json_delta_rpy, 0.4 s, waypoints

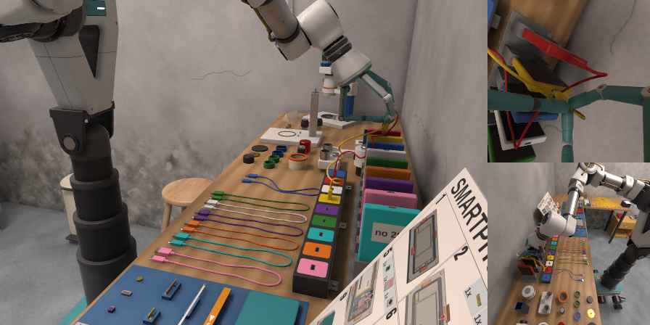R 739 94 181, 62 -2 -78, 78 -11 62, 1, tips 0 -6 163, 7 2 168, -7 2 168. Base. Camera 611 -766 409, -23 90 -36, 97 25 -1

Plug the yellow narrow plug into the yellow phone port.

{"arm": {"position": {"x": 0.6, "y": -1.0, "z": -2.3}, "grip": 0.00, "thumb": {"thumb_x": 0.0, "thumb_y": 4.4, "thumb_z": -1.5}, "index": {"index_x": -13.9, "index_y": -6.0, "index_z": -9.2}, "middle": {"middle_x": 12.9, "middle_y": -5.9, "middle_z": -8.6}}, "base": {"forward": 0.0, "left": 0.1, "turn_left": 0.0}}
